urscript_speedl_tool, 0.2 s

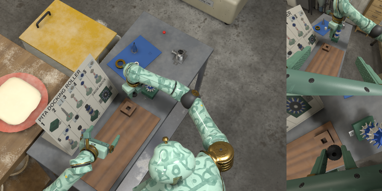R -48 1763 875, -1 100 -1, 74 1 67, 34. L -163 1556 586, 34 50 80, 93 -5 -37, 110. Base. Camera 1910, 0 90 44, 100 0 0

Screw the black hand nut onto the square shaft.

speedl(in_tool([0.007, 0.168, -0.110, -0.03, -0.02, -0.72]), a=5) # right
rq_move(205) # right
speedl(in_tool([0.000, 0.000, 0.000, 0.00, 0.00, 0.00]), a=5) # left
rq_move(0) # left
set_base([0.000, 0.000, 0.00])
